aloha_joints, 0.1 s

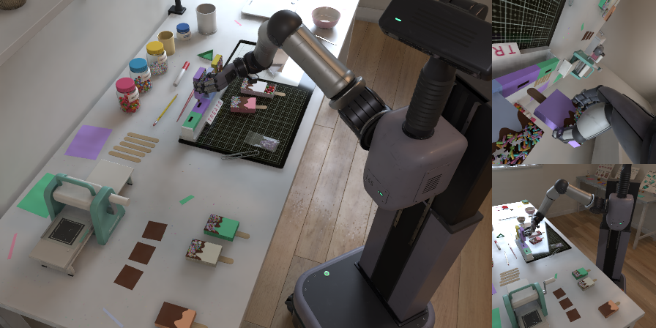R joints 145 45 -70 98 -69 84 -48, 328 -614 164, 68 -69 -26, 70 71 -4, 51, tips 15 7 105, 18 70 106, 3 70 105, -10 70 102. Torso joints 689. Base. Camera 712 510 1122, -28 -59 -75, -90 43 -1
[2.532, 0.792, -1.227, 1.705, -1.205, 1.469, -0.830, 0.63, 0.015, 0.007, 0.105, 0.018, 0.070, 0.106, 0.003, 0.070, 0.105, -0.010, 0.070, 0.102, 0.689, 0.000, 0.000, 0.000]

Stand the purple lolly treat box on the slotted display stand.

[2.530, 0.796, -1.223, 1.703, -1.204, 1.468, -0.832, 0.45, 0.014, 0.025, 0.104, 0.017, 0.062, 0.105, 0.004, 0.063, 0.104, -0.010, 0.068, 0.102, 0.689, 0.000, 0.000, 0.000]
